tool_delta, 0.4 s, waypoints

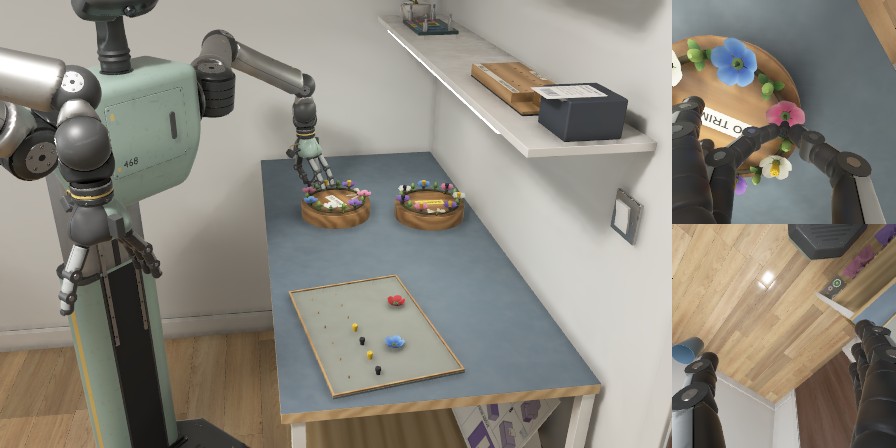R -360 551 896, 0 100 0, 60 0 80, 126, tips 0 -75 145, 23 74 147, 0 74 147, -23 74 147. L -93 838 2000, 4 100 -3, -78 5 63, 7, tips 0 14 145, 23 -80 145, 0 -11 146, -23 -78 145. Base. Camera 944, 0 45 89, 100 1 0

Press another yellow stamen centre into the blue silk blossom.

R500499500500500500500 L501500505500500500493t500492497i500500500m500512495r500500500 B500500499
